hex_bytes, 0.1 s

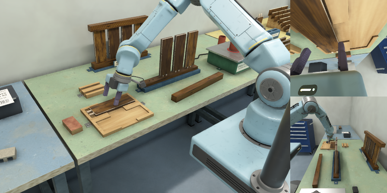R -103 543 817, -27 94 -21, 60 0 -80, 72. Base. Camera 592, 1 53 84, 100 -2 0

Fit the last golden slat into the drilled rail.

809802832800800800000800800800
